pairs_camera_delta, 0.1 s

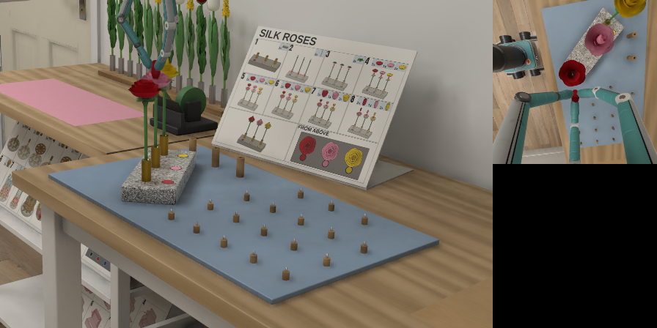R -157 -174 1381, -4 95 30, 100 3 4, 9, tips 0 -10 198, 9 6 198, -10 6 198. Base. Camera 515, 5 -95 -30

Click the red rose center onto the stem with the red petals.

position x=-2 y=-1 z=+2 rotation rx=+0.0 ry=+0.0 rz=+0.1 grip=+5 thumb thumb_x=+0 thumb_y=+15 thumb_z=-5 index index_x=-25 index_y=-13 index_z=-12 middle middle_x=+25 middle_y=-13 middle_z=-12 | base forward=+0 left=+0 turn_left=+0.0
